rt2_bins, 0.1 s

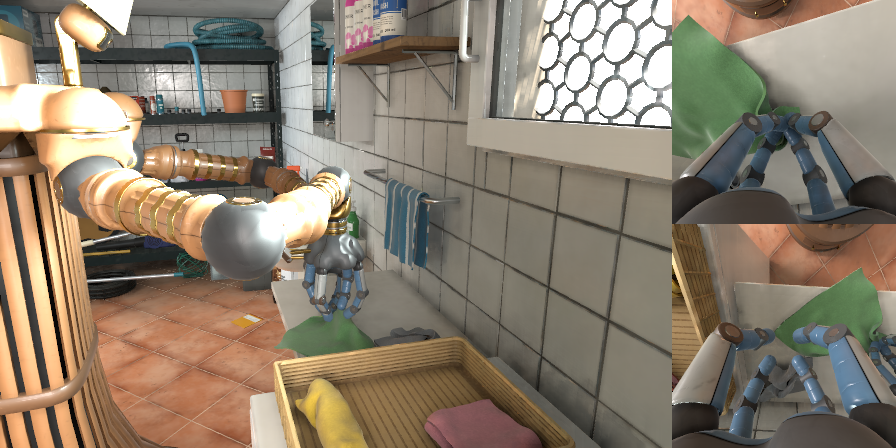R 553 -279 153, 1 0 -100, 71 71 0, 43, tips 0 -31 179, 31 0 179, 0 31 178, -31 0 179. L 611 -22 43, 0 0 -100, -46 89 0, 9, tips 0 13 180, 5 2 174, 1 -15 179, -14 -1 179. Base. Camera 252 -1242 611, 29 92 -25, 95 -30 -1

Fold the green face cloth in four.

0 127 133 126 128 128 126 198 128 128 128 128 128 128 128 128 128 128 128 128 133 133 128 128 128 125 254 128 128 128 128 128 128 128 128 128 128 128 128 128 128 128
